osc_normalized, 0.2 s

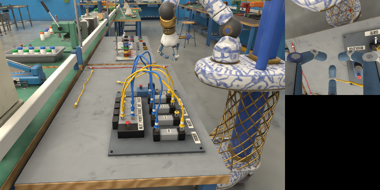R 375 59 997, -19 -29 -94, 66 67 -34, 29, tips 0 -23 133, 20 11 133, -20 11 132. Base. Camera 585 1103 1309, -5 -89 -45, -100 6 -1

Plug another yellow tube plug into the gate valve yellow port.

[0.078, -0.157, -0.017, 0.055, 0.078, 0.381, 0.58, 0.000, 0.000, 0.000, 0.000, 0.000, 0.000, 0.000, 0.000, 0.000, 0.000, 0.000, 0.000]
